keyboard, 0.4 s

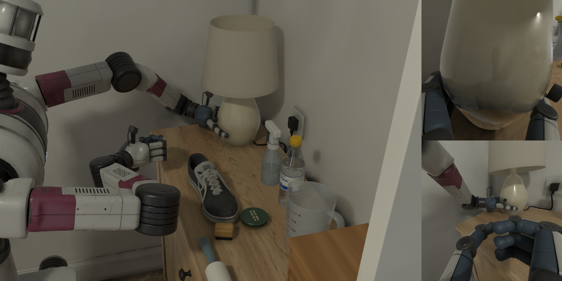R -162 691 1233, 53 3 84, 85 0 -53, 0, tips 0 0 144, 23 11 108, 0 12 108, -23 11 108. L 84 746 1433, 89 16 -43, -44 0 -90, 126, tips 0 77 144, 23 -77 144, 0 -71 146, -23 -66 147. Camera 1617, 0 49 87, 100 0 0

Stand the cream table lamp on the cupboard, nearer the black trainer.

L> a18 r25 s18 k2 l3 x11
